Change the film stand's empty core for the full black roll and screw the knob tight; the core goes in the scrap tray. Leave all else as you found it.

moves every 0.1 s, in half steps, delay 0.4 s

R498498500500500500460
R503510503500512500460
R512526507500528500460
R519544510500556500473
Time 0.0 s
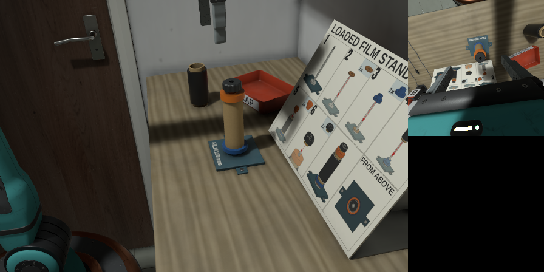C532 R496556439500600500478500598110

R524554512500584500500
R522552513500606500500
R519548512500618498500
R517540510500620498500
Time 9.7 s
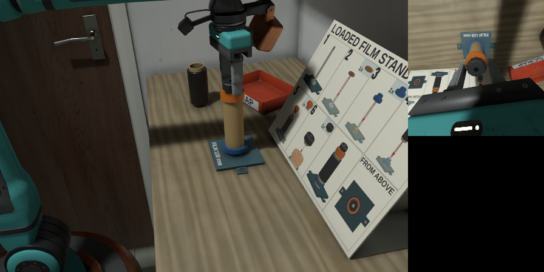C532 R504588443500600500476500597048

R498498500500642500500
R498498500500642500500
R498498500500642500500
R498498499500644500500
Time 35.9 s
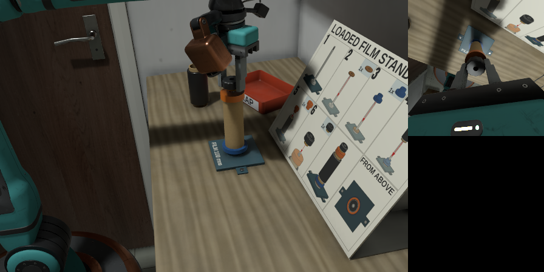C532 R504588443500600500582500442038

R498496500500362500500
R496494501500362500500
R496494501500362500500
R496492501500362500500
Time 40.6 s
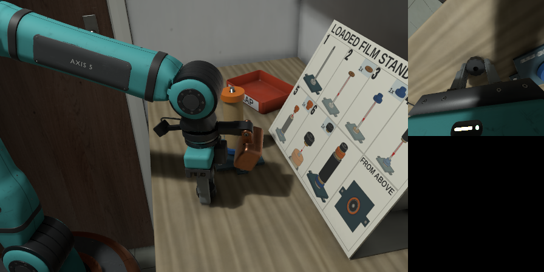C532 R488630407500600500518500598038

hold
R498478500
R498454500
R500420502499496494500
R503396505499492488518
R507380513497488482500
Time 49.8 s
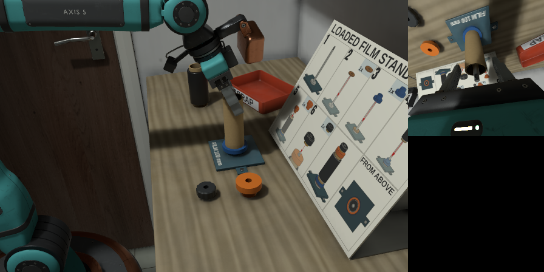C532 R506600444538592504489500599072

hold
hold
hold
R498498500500500500496
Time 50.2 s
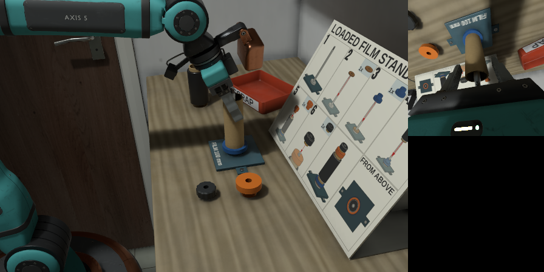C532 R506602444538592504489500599057

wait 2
R498480499
R498460499
R498432499
R498412500
R498390500
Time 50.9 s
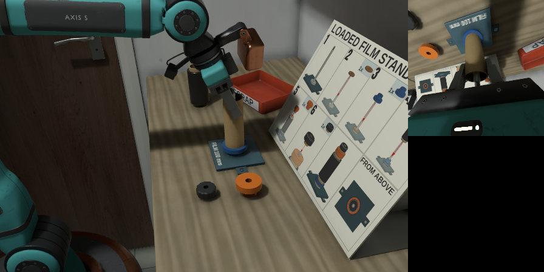C532 R506602444538592504489500599043

R498372500
R498362500
R498364500
R500382506500498500500
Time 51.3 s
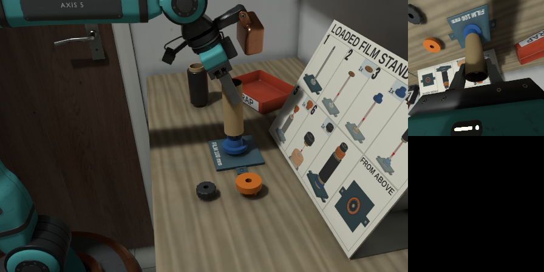C532 R506592444538592504489500599043

R504404516500496500500
R514438546500492500500
R525468580500488500500
R536498608500484500500
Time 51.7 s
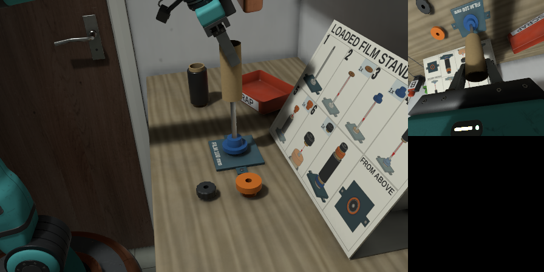C532 R506570444538592504489500599043

R540518624500482500500
R541532630500482500500
R541542630502480500500
R541550628502480500500
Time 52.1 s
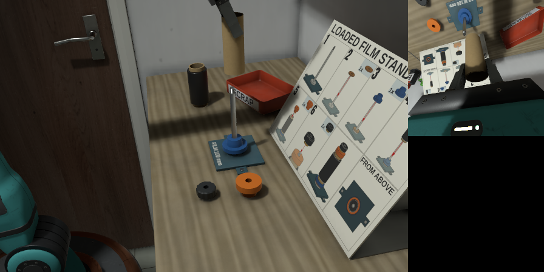C532 R509560452538593506484500599043

R540554626502480500500
R540560624502482500500
R540564624502482500500
R539570620502482500500
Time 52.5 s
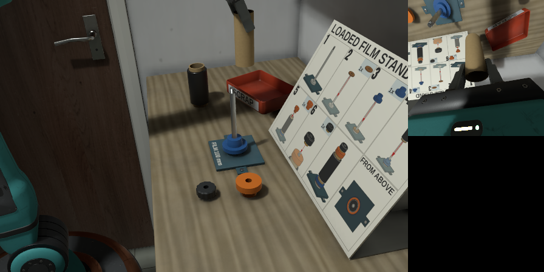C532 R516565473536593509474501597043

R538574616502482500500
R534580607502482500500
R528582594502482500500
R520576569502486500500
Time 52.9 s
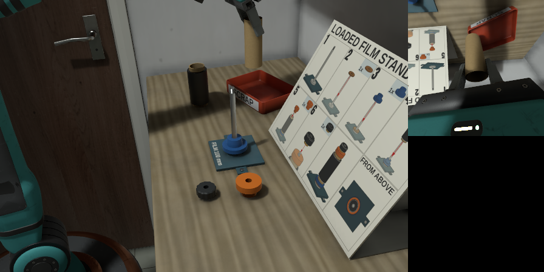C532 R523575494535593513464500593043

R513562542501490498500
R505540519502494500500
hold
R500504500500498500500
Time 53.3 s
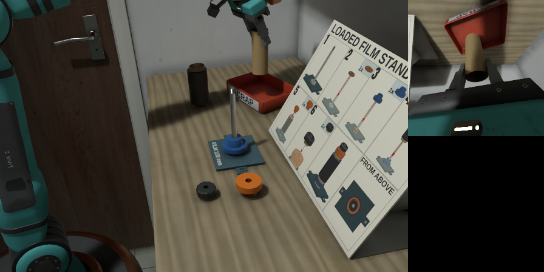C532 R529589511534593517455500589043

hold
R500498498
hold
hold
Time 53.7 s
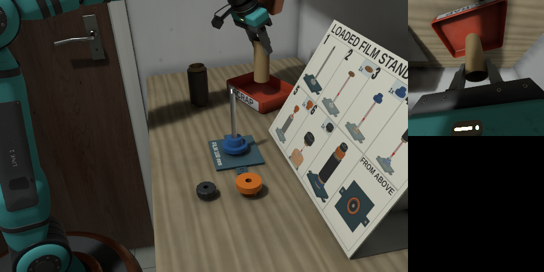C532 R530595515533592519452500588043

hold
R499496496
hold
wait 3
R497518497
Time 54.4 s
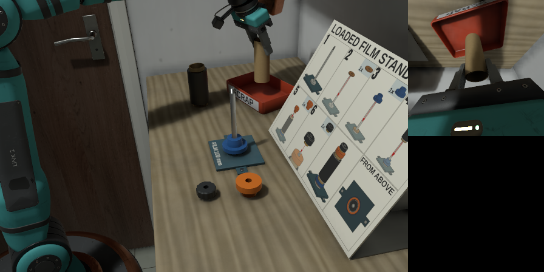C532 R530595515533592518451500587043

R497540497
R499556496
R500556498
R500546498
R498534499
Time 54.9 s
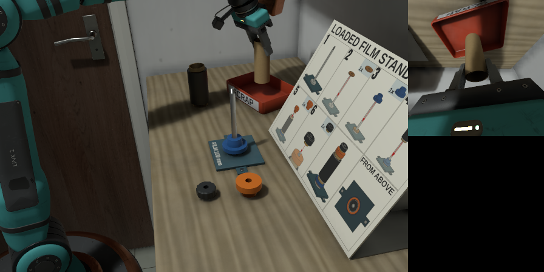C532 R530597515533592518451500587043

R498520499
hold
hold
hold
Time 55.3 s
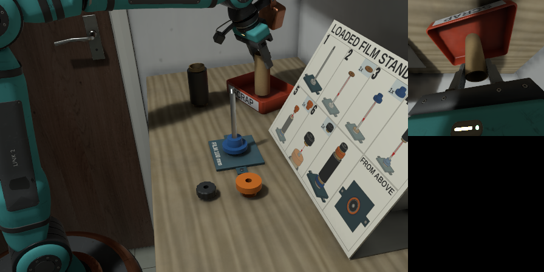C532 R530606515533592518451500587043

R498498499500500500523
hold
hold
hold
hold
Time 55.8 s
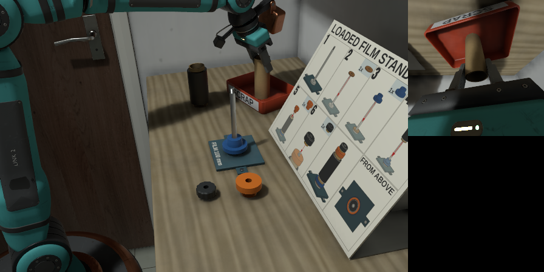C532 R530608515533592518451500587043

hold
R500476498
R500452498
R496426499
R485416498502498500522
R457418494502496500500
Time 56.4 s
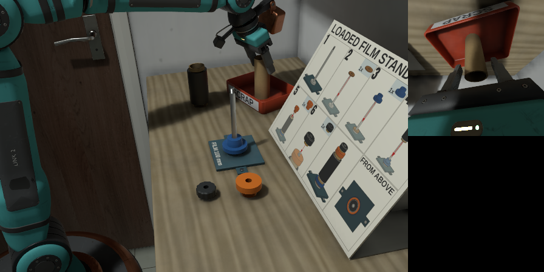C532 R530608515533593518451500587066

R423428491500492500500
R390444489500490500500
R371460490500490500500
R361478488500490500500
